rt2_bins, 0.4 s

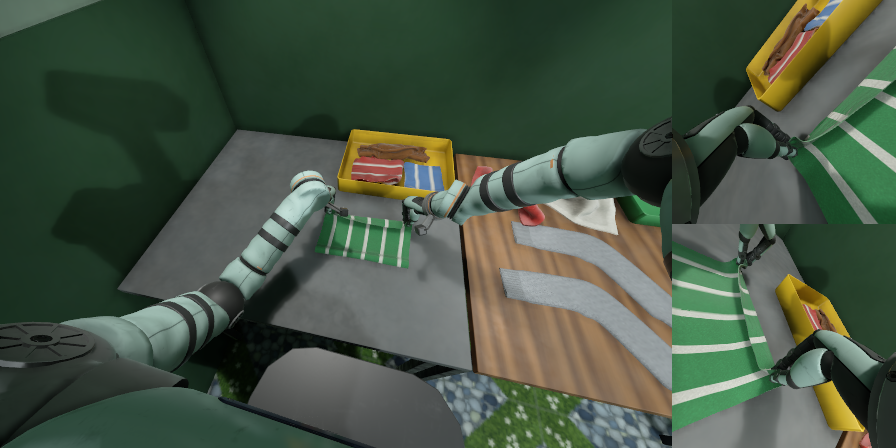R 560 -62 824, 0 0 -100, 78 62 0, 0, tips 13 34 105, 18 41 105, 3 42 106. L 557 165 815, 0 0 -100, -100 -3 0, 0, tips 13 -37 105, 17 -44 106, 3 -38 105. Base. Head 14 49. Camera 122 20 1382, 56 16 -81, 25 -97 -3

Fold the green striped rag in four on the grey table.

0 129 125 135 128 129 86 253 128 128 128 128 128 128 128 128 128 126 129 139 128 128 128 255 128 128 128 128 128 128 128 128 128 128 128 128 128 128
